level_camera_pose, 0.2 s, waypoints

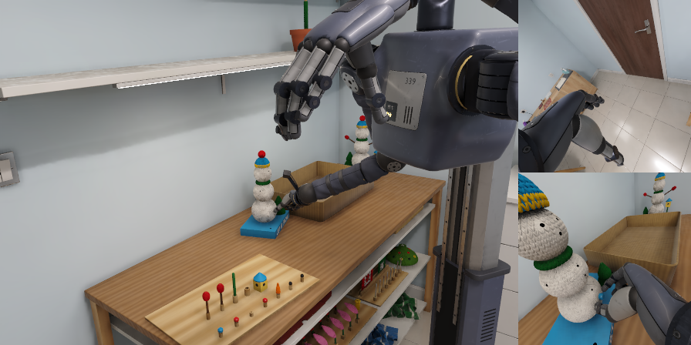R 44 640 1539, -69 66 31, 39 -3 92, 13, tips 15 28 124, 15 66 126, 6 44 71, -10 40 64, -21 39 58. L 79 91 463, 0 100 0, 95 0 32, 96, tips 15 12 123, 21 -106 124, 4 -106 125, -13 -107 122, -28 -104 102. Camera 1489, -1 30 95, 100 5 0
R511660635431566531539497592013t500500500i500500500m500500500r500500500l500500500 L520523366500600500595500532096t500500500i500500500m500500500r500500500l500500500

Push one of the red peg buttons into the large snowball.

R514658633431566530538497592015t500498500i500502500m500500502r500500502l500500501
